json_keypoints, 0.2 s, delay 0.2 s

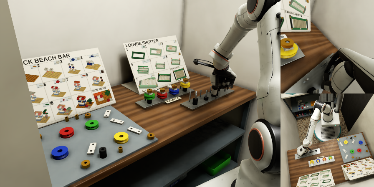R 613 -372 834, 1 0 -100, 51 -86 0, 7, tips 25 46 154, 25 85 156, 9 63 90, -14 60 81, -31 59 73. Base. Camera -155 471 1330, 81 -41 -41, -45 -89 -1
{"arm": {"points": [611.7, -372.5, 953.9, 606.4, -360.5, 833.9, 620.3, -383.8, 834.0], "thumb": [24.7, 46.0, 153.9], "index": [25.2, 85.3, 156.1], "middle": [9.3, 63.5, 90.1], "ring": [-13.9, 60.3, 80.5], "little": [-31.1, 58.5, 73.4]}, "base": [0.0, 0.0, 0.000]}

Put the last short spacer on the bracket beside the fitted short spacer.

{"arm": {"points": [612.1, -371.9, 951.4, 608.5, -363.2, 831.3, 618.8, -380.4, 831.5], "thumb": [24.7, 48.0, 153.8], "index": [25.5, 81.9, 154.8], "middle": [9.3, 63.4, 92.2], "ring": [-14.9, 60.4, 81.5], "little": [-30.1, 58.5, 74.4]}, "base": [-0.1, -0.1, 0.000]}
